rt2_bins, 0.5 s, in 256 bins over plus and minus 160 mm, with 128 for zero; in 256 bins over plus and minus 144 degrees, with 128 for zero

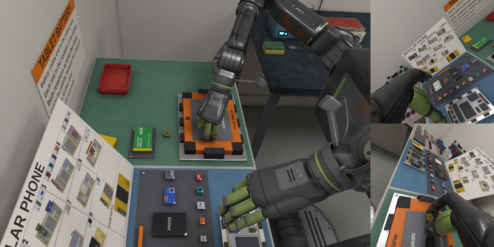R 426 -58 42, 0 1 -100, 44 90 0, 12, tips 14 31 124, 24 58 126, 6 58 124, -10 42 56, -22 42 51. L 409 297 247, 0 0 -100, -100 0 0, 96, tips 15 12 123, 21 -106 124, 4 -106 125, -13 -107 122, -28 -104 102. Base. Camera 577 536 710, -7 -68 -73, -100 3 7

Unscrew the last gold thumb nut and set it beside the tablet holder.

0 128 128 128 128 128 167 255 128 125 129 129 130 129 128 129 129 128 128 128 128 128 128 128 128 128 128 128 128 0 128 128 128 128 128 128 128 128 128 128 128 128 128 128 128 128 128 128
